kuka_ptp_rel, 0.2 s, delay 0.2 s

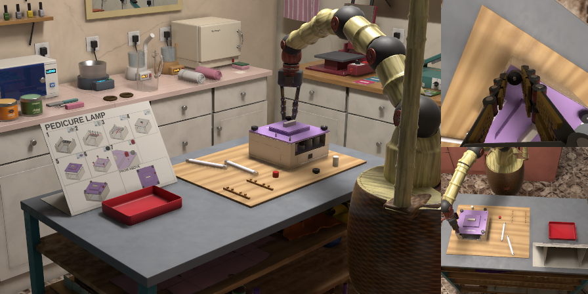R joints 29 49 13 52 0 65 -145, 721 -382 139, 1 0 -100, -90 -44 -1, 25. Torso joints 264. Base. Camera -692 1731 844, 61 -73 -31, -77 -64 0

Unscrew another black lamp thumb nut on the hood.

PTP_REL {A1 -0.01, A2 0.06, A3 -0.03, A4 -0.05, A5 -0.01, A6 0.03, A7 0.01}
GRIP(35.2)
